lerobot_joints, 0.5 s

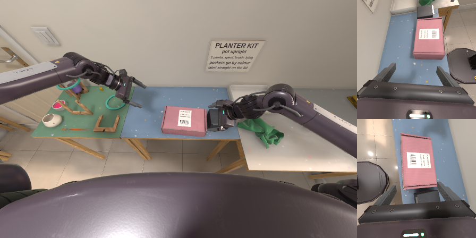R joints 40 69 -49 125 -60 -12 43, 441 -162 180, 32 44 -84, 95 -10 31, 110. L joints 98 57 -113 87 -42 35 33, 563 196 207, 11 -66 -75, -97 8 -21, 110. Torso joints 768. Base. Head 0 58. Camera 124 0 684, 53 0 -85, 0 -100 0
{"right_j1.pos": 40.2, "right_j2.pos": 68.9, "right_j3.pos": -48.8, "right_j4.pos": 125.0, "right_j5.pos": -60.3, "right_j6.pos": -12.3, "right_j7.pos": 43.1, "right_grip.pos": 100, "left_j1.pos": 97.7, "left_j2.pos": 56.5, "left_j3.pos": -112.8, "left_j4.pos": 87.4, "left_j5.pos": -42.2, "left_j6.pos": 34.6, "left_j7.pos": 33.1, "left_grip.pos": 100, "t1.pos": 768.1, "forward.pos": 0.0, "left.pos": 0.0, "turn_left.pos": 0.0, "pan.pos": 0.0, "tilt.pos": 58.1}

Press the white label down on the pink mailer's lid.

{"right_j1.pos": 38.7, "right_j2.pos": 72.9, "right_j3.pos": -47.9, "right_j4.pos": 126.8, "right_j5.pos": -57.4, "right_j6.pos": -10.9, "right_j7.pos": 41.7, "right_grip.pos": 100, "left_j1.pos": 97.7, "left_j2.pos": 56.5, "left_j3.pos": -112.8, "left_j4.pos": 87.4, "left_j5.pos": -42.2, "left_j6.pos": 34.6, "left_j7.pos": 33.1, "left_grip.pos": 100, "t1.pos": 768.1, "forward.pos": 0.1, "left.pos": 0.1, "turn_left.pos": 0.0, "pan.pos": 0.0, "tilt.pos": 58.1}
